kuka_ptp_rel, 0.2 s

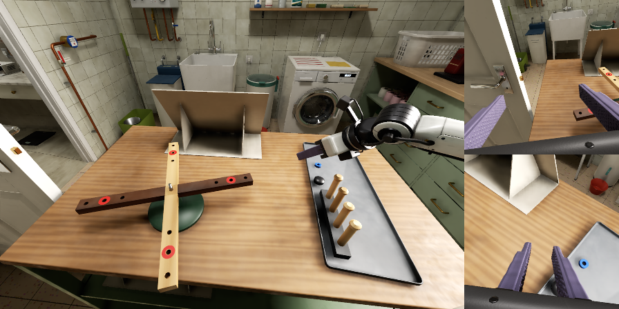R joints 86 87 -90 117 -111 50 30, 522 -393 127, 64 9 -76, 14 -99 0, 36. L joints -7 61 51 134 -103 77 14, 450 397 331, 89 -16 -42, -18 -98 0, 128. Torso joints 341. Base. Camera 152 -25 501, 74 -23 -63, -30 -95 0

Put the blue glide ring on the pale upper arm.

R: PTP_REL {A1 -2.80, A2 4.05, A3 -0.91, A4 -5.70, A5 6.92, A6 -9.24, A7 -12.80}
